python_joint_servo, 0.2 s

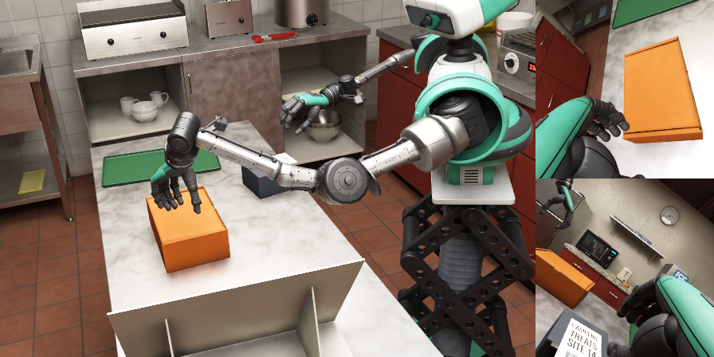R joints 50 83 -66 130 -14 -7 90, 466 -141 166, 50 44 -74, 57 48 67, 31, tips 15 24 125, 21 70 126, 4 70 125, -12 70 122, -27 72 110. L joints 71 35 -18 53 56 -97 -34, 607 380 199, -17 1 -99, -83 54 15, 57, tips 15 -11 124, 21 -83 125, 4 -83 125, -12 -83 122, -28 -85 109. Torso joints 306. Base. Camera 146 1417 842, 22 -86 -47, -97 -22 -6
right.servo_j([0.875, 1.445, -1.144, 2.275, -0.249, -0.125, 1.570])
right.gripper.move(0.031)
right.move_thumb(0.015, 0.024, 0.125)
right.move_index(0.021, 0.070, 0.126)
right.move_middle(0.004, 0.070, 0.125)
right.move_ring(-0.012, 0.070, 0.122)
right.move_little(-0.027, 0.072, 0.110)
left.servo_j([1.236, 0.616, -0.316, 0.928, 0.978, -1.692, -0.590])
left.gripper.move(0.057)
left.move_thumb(0.015, -0.011, 0.124)
left.move_index(0.021, -0.083, 0.125)
left.move_middle(0.004, -0.083, 0.125)
left.move_ring(-0.012, -0.083, 0.122)
left.move_little(-0.028, -0.085, 0.109)
torso.move(0.306)
base.move(0.000, 0.000, 0.000)

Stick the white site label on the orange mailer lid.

right.servo_j([0.690, 1.426, -0.975, 2.267, -0.434, -0.112, 1.715])
right.move_middle(0.004, 0.069, 0.125)
left.servo_j([1.236, 0.615, -0.316, 0.929, 0.978, -1.693, -0.589])
left.move_little(-0.028, -0.086, 0.109)
